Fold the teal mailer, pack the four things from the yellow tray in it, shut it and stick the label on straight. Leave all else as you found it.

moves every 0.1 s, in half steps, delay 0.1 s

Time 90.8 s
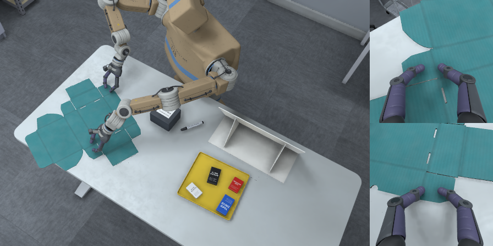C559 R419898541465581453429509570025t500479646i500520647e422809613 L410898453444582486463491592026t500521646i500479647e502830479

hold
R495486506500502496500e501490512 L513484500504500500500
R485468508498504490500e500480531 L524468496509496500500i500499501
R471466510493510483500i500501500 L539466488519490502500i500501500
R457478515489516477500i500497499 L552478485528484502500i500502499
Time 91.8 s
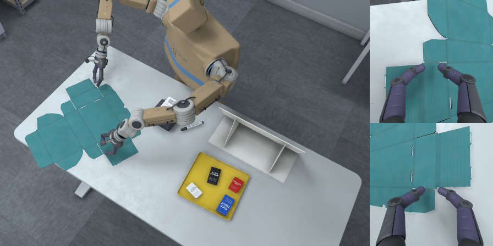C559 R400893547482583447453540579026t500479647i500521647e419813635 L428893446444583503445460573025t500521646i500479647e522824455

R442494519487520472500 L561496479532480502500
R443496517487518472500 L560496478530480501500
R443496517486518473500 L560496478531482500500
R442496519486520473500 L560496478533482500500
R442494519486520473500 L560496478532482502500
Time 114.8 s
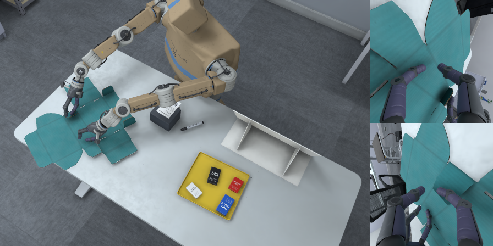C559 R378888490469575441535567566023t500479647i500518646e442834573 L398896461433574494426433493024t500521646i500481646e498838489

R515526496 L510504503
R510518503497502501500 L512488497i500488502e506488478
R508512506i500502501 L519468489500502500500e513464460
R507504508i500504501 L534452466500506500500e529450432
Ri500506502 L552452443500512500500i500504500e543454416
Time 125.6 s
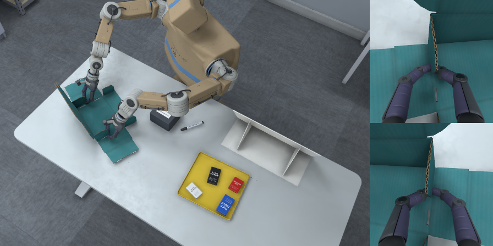C559 R393899517472587461438515577000t500493645i500506644e427817595 L427899468453587488451485586000t500507645i500494646e511820467

Rt500502499i500496499
Rt500498500i500502500
Rt500497500i500504500 L505506504
R503504504501500498500t500492500i500509501
Rt500488500i500515502
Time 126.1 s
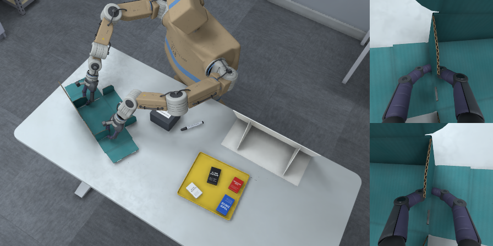C559 R393899517473588462438515577001t500490645i500507644e427817594 L427899468454588489451485586000t500508645i500495645e511821467

Rt500486500i500518503
Rt500492500i500520504
Rt500499501i500520505
Ri500520505
Ri500520505
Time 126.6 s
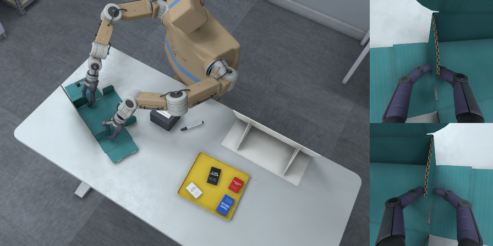C559 R393899517474588461438515577021t500477646i500516643e427817594 L427899468454588489451484585000t500508645i500495645e511821467

Rt500501500i500520505
Ri500520506 Lt500476486i500531480
Ri500521506
R504498511502500496500i500521506
R517482519505500494500i500521506
R531466528507500490500i500519504
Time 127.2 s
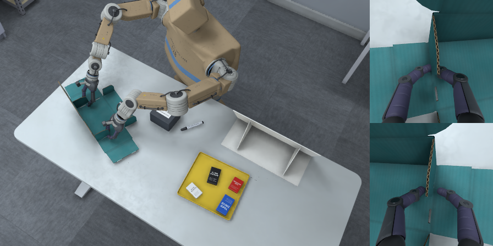C559 R394898517474589462438515577026t500479646i500521646e427816594 L427899468454588489451484585000t500508645i500495645e511821467

R543452532509500486500i500510501
R548448530i500489498
R543460525497502505500i500483497
R538474523489502519500i500484497
R535480519483500525500i500491498
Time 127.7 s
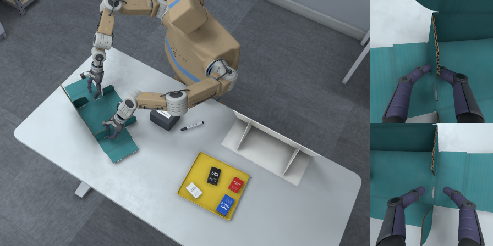C559 R404888525476590464439515578031t500479646i500527648e426806603 L427899468454588489451485586000t500508645i500495645e511821467

R534484516481498526500
R534486516480500528500
R534490516480500528500
R536490517482500529500
R531490515483500525500
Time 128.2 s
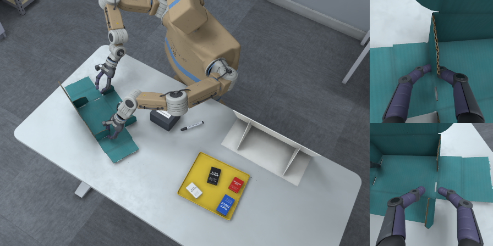C559 R413884529455573449435512575025t500479646i500521647e426804607 L427899468454588489450485585000t500508645i500495645e511821467

R519492507
Li500530481
R502498501500500500500
hold
hold
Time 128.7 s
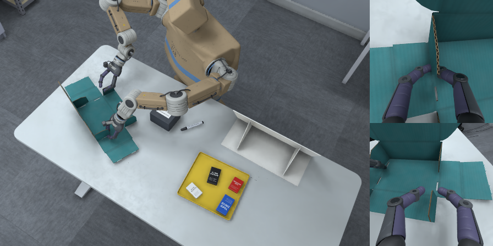C559 R416883530449566445434511574025t500479646i500521647e426804605 L427899468454588489450485585000t500508645i500495645e511821467

hold
hold
R501496498
R499496497
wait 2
R505512507t500504500i500496500
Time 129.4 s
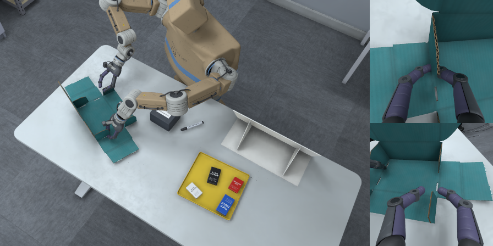C559 R415883530449566445434511574025t500479646i500521647e426804605 L427899468454588489450485585000t500508645i500495645e511821467

R508526511500498500500t500505500i500494500 L505504503502502496500
R507520508t500505500 L506496505503500493500
Rt500505500i500494500 L507486508508498488500
Rt500505500i500494500 L505478504510498483500
Rt500505500i500494500 L498480499514500480500
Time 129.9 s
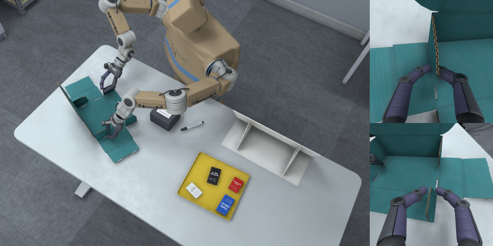C559 R416887531450566444433511574012t500485646i500514647e425807605 L427897469459591492449484585000t500508645i500495645e508819471

Rt500505500i500494500 L495484496514500480500
R502498501t500505500i500494500 L496492494514498480500e447536601
Rt500505500i500494500 L495486497511500487500t500486493i500518491e457542586
Rt500504498i500494497 L495480502t500499500i500502500
Rt500512493i500481489 Lt500502500i500498500
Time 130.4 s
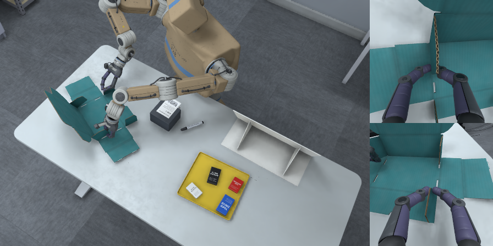C559 R416887531450566444433511574001t500491647i500508648e425807605 L425893468473596502446483583000t500508645i500494646e498824489

Rt500521488i500470480 Lt500504500i500497500
Rt500523486i500467477 Lt500509499i500490499
Ri500468479 Lt500511500i500486500
Li500489500
Li500494501
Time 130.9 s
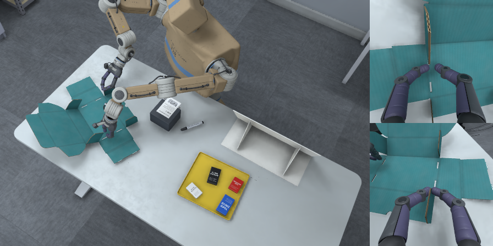C559 R416887531450566445433511574000t500493645i500506646e425807605 L425893468473596502447483583019t500519646i500483646e498824489

hold
hold
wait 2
L513500504e507490486
L526496515496500503500e522470455
Re501500498 L536486522495500506500
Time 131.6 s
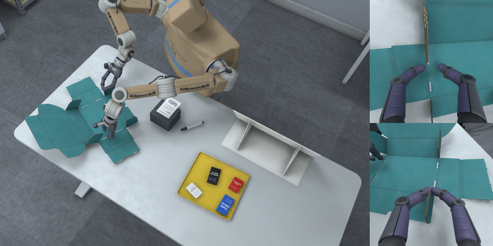C559 R416887531450566445433511574000t500493645i500506646e425807605 L426894469473596502446483583025t500521646i500480647e501821485

L544478528494500508500
L554474535492502512500
L559478539489502514500
L550484535485502522500
L540490528483502525500
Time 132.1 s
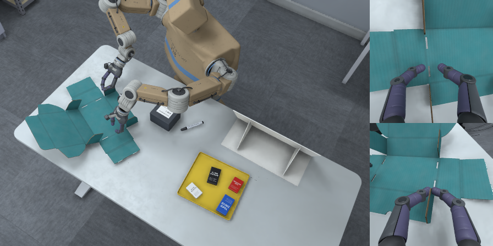C559 R416887531450566445433511574000t500493645i500506646e425806605 L437889475464593495448484584025t500521646i500480647e513815466

L535496524481500526500
L533496523481500526500
L532498522481502526500
L532498520481500526500t500495500i500505500
L534498521480500528500
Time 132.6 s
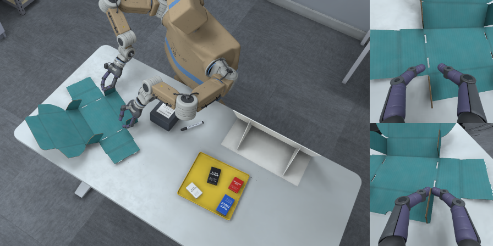C559 R416887531450566445433511574000t500493645i500506646e425806605 L446887481440577479452487587025t500521646i500480647e520815459

L528496520483500525500i500505500e481502517
L514498511491500514500t500495500i500505500e486494515
Li500505500e492498507
L502498501t500496500i500505500
Lt500495500i500505500
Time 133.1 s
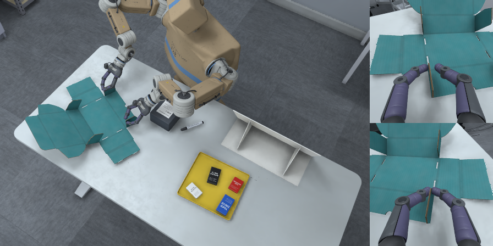C559 R416887531450566445433511574000t500493645i500506646e425806605 L450887484430566472454488588010t500513646i500487647e518814461

Li500505500
Lt500495500i500505500
Lt500495500i500506500
R504498502 Lt500498499i500505498
R502502501 L502504501t500489494i500518490e499498502
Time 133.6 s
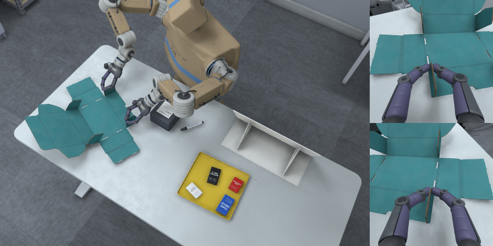C559 R416887531450566445433511574000t500493645i500506646e425806605 L450887484430566472454489588000t500508647i500491648e518814461

R500506500504500497500 L500508500503500495500t500481489i500530481
R494506499512500484500 L496504498512500484500t500477486i500533478
R489504495519500474500 L492502494520500472500i500531479
R482504491522500468500 L485502490522500468500t500477487i500532480
R478504491523500467500 L480502490523502467500
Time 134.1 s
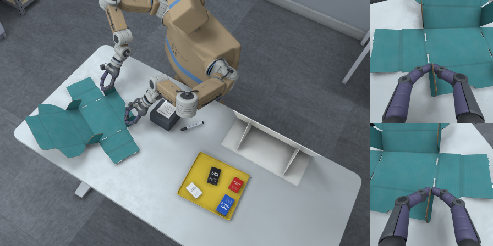C559 R414887530460579453436513575000t500493645i500506645e425805607 L448887483442579479451487586000t500507645i500494645e521812459

R474506490523500467500 L479504488525502467500t500478487i500531480
R472506489521498470500 L477506487523502471500
R472508489518498476500 L477510487518500476500
R472510489514500480500 L476512486514500480500
R472514489 L476516486
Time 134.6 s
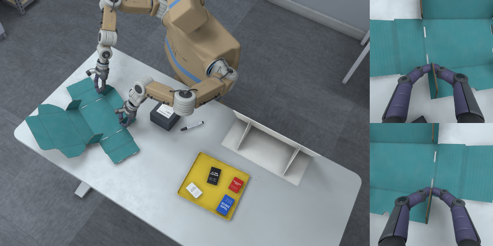C559 R407888527482593468439515578000t500493645i500506645e426807602 L442888479463593494448484584000t500507645i500494645e516812463

R473516487 L477520487
R476520486 L478526485
R479524488 L480530486
R483528490 L484534488
R486528491 L487534489i500529482
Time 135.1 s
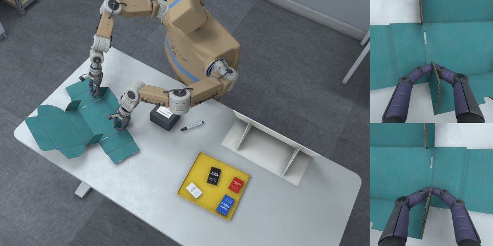C559 R401895523483593468439516578000t500493645i500506645e427812597 L436894475464593495448484584000t500508645i500495645e513817466

R492526494 L492532494
R495520496 L495526497
R498512499 L498520499500500500500
R500506500 L500512500
Ri500470481
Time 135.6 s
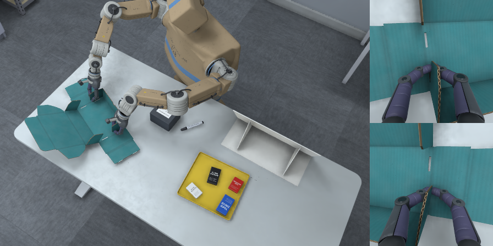C559 R400899522483593468439515578000t500492645i500505645e427815595 L434898475464593496448484584000t500508645i500495644e511820467

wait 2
Lt500485492i500518491
Rt500523487i500471483 Lt500497499i500504499
Lt500502500i500499500
Lt500503500i500496500
R502504501 Lt500507500i500491501
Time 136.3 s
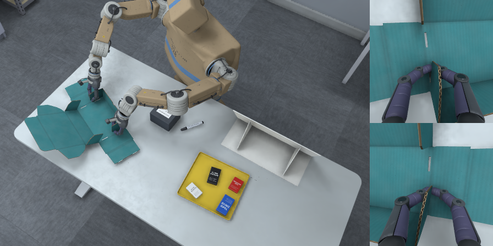C559 R399899522483593468439515578000t500492645i500505645e427815595 L434899474464593496448484584000t500511646i500495644e511820467

Lt500512500i500484502
Lt500513500i500481503
Lt500510500i500479504
Lt500501501i500479505
Li500479506
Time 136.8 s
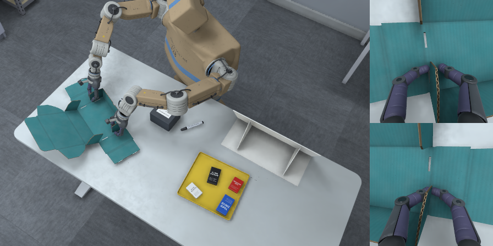C559 R399899522483593468439516578000t500492645i500505645e427815595 L434899475464593496449484584020t500524645i500488642e511820467

Lt500497501i500480506
Lt500498500i500479506
Li500479506
Li500478506
L500504491497500501500t500498499i500491503
L489496481494498504500t500493498i500503501
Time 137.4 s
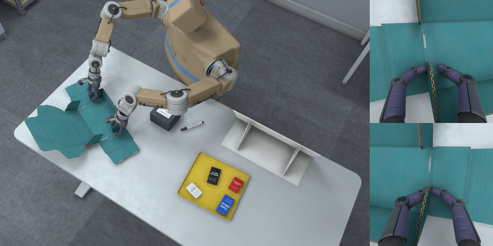C559 R399899522483593468439516578000t500492645i500505645e427815595 L434899475464593496449484584022t500521646i500483644e511820468

L476488471492496507500t500487495i500513496
L466480468489498510500t500483494i500521492
L463472467485498513500t500505502i500496502
L460470467485498513500
L462472468488496512500t500503504i500495505
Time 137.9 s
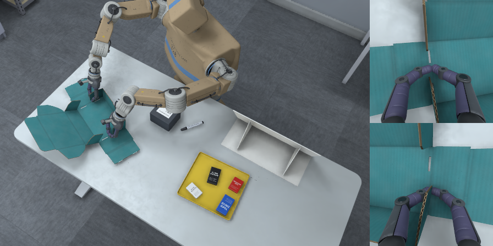C559 R399899522483593468439516578000t500492645i500506645e427815595 L426894467457589486448488585005t500512644i500491643e508819471

L467474471488496512500t500498501i500501502
Rt500524486i500472484 L474478476489498510500t500495500
L486488489t500495500i500505500
Lt500495500i500506500
Lt500495500
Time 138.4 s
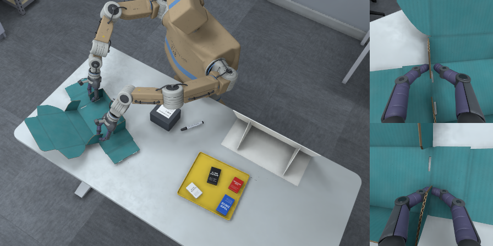C559 R399899522483593468439516578000t500493645i500506645e427815595 L418890461451584478447491585006t500511646i500489647e506819474

Lt500495500i500506500
Lt500493497i500510495
Lt500485492i500523487
Lt500478486i500534477
L505502503496500503500t500478486
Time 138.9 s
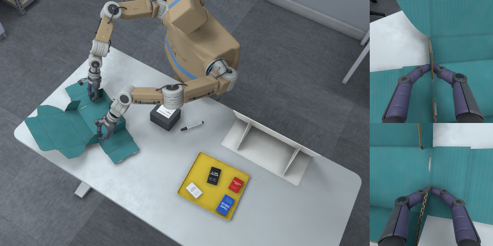C559 R399899522483593468439516578000t500493645i500506645e427815595 L418890461451584478447491584000t500507645i500493646e506819474

L512508508489500513500t500477487i500534478
L517514515484500523500t500478487
L521516517483500525500
L522520519483500525500
L522522519483500525500
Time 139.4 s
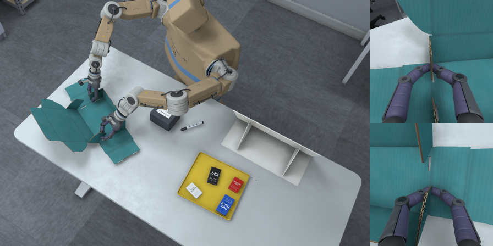C559 R400899522483593468439516578000t500493645i500506645e427815595 L422892463437570467448493585000t500506645i500493646e512821466

L522528519483500525500
L522532519482502524500
L519532516485502522500
L511526510492500512500
L504520506
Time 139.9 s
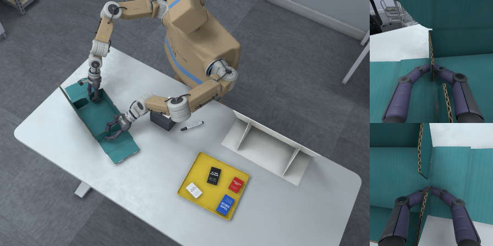C559 R400899522483593468439516578000t500493645i500506645e427815595 L425897466424551458449494586000t500506645i500493646e513827463

hold
L503518504
hold
hold
hold
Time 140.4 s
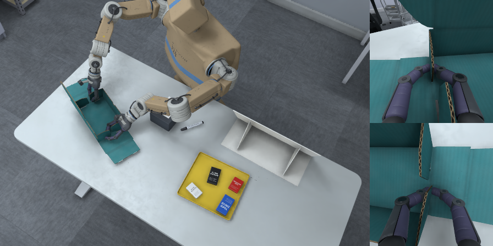C559 R400899522483593468439516578000t500493645i500506645e427815595 L425898466426553459449494586000t500506645i500493646e513827463

Rt500515492i500482492 L503516504496502503500
Rt500503499i500497499 L505518504497502501500
Rt500498500i500502500
R501500503t500497500i500504500
R501474503499502502500t500493499i500510501 L503514504496500505500
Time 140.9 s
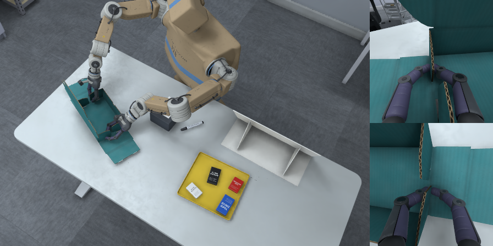C559 R399899522483593468439516578000t500489646i500506644e427815595 L425898466426555460449494586000t500506645i500493646e513827463

R501442503496502503500t500489500i500516502
R500412504494504504500
R497408510494506504500t500495501i500507501
R486430520489510495500
R476462531485516484500
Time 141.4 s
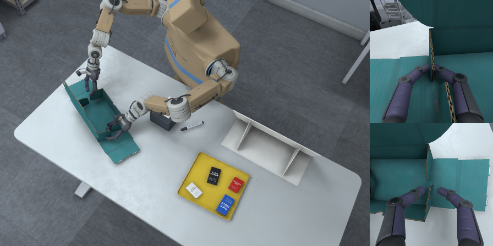C559 R398881524480591463443520580025t500479646i500521646e427805602 L425898466426554460449494586000t500506645i500493646e513827463

R468486538482518478500
R464498543482520478500
R463500544480520477500
R464502547481520475500
R463502544483518476500
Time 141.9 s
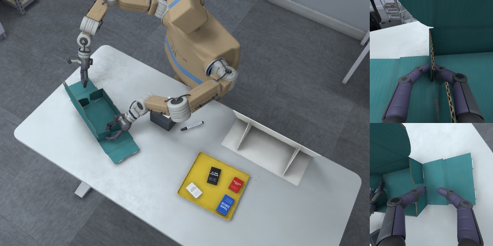C559 R389879534490587452462542583025t500479646i500521646e421809616 L425898466426554460449494586000t500506645i500493646e513827463

R463504544483518476500
R463502544480520477500
R466502543482520478500
R467506542481520475500
R471514537482518478500
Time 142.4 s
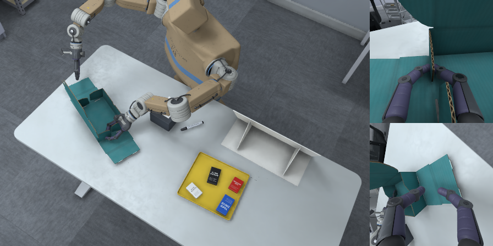C559 R379880546498579439488561578025t500479646i500521646e418817630 L425898466426554460449494586000t500506645i500493646e513827463

R474538536489510486500
R475562534
R487564518
R502552501
R507528495
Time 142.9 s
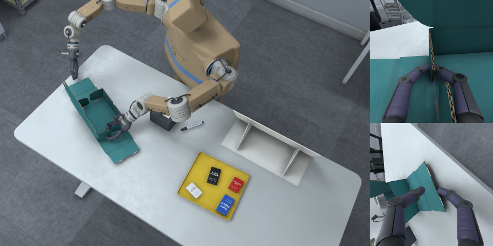C559 R373893553502574433499567574025t500479646i500521646e417827635 L425898466426554460449494586000t500506645i500493646e513827463

hold
R503498499
R503498499500502500500
hold
hold
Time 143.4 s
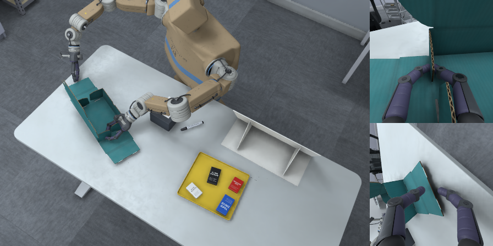C559 R374896552501574433500567574025t500479646i500521646e417829635 L425898466426554460449494586000t500506645i500493646e513827463

R508500493
R513502486
R517500484
R514496485
R513492486
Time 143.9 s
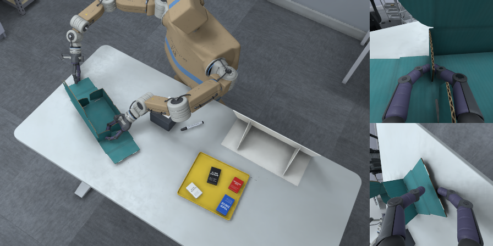C559 R376897549501574433500567574025t500479646i500521646e417830634 L425898466426554460449494586000t500506645i500493646e513827463

R511490487
R511486487
R511484487
R512482488
R513482486499498502500t500504500i500496500e499488493
